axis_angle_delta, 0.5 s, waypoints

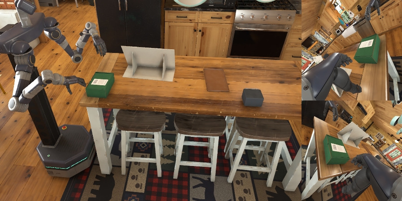R 382 -239 172, 17 19 -97, 64 72 26, 84, tips 15 -3 125, 21 96 125, 4 96 125, -13 97 121, -27 93 108. L 395 256 174, 16 -19 -97, -60 76 -25, 83, tips 15 2 125, 21 -96 125, 4 -96 125, -13 -96 122, -28 -97 106. Base. Camera 1076 -1554 1170, -11 77 -62, 99 13 -2

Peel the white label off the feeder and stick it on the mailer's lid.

right position: 0.0 -0.1 0.0; rotation: -0.97 0.20 0.15 0.2; thumb: 0.0 0.0 0.0; index: 0.0 0.0 0.0; middle: 0.0 0.1 0.0; ring: 0.0 0.0 0.0; little: -0.1 0.3 -0.2
left position: -0.3 0.0 0.0; rotation: -0.97 0.23 0.04 0.1; gripper: 8.3; thumb: 0.0 0.0 0.0; index: 0.0 0.1 0.0; middle: 0.0 0.1 0.0; ring: 0.0 0.0 0.0; little: 0.0 -0.1 0.0
base: 0.0 0.0 0.0
